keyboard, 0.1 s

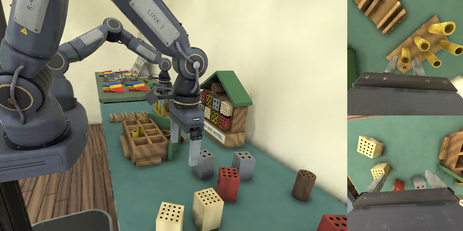R 36 264 456, 0 100 0, -37 0 93, 110. L -41 337 1090, 0 100 0, 39 0 92, 40. Base. Camera 1201, 2 35 94, 100 -4 0

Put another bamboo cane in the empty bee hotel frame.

L> x24
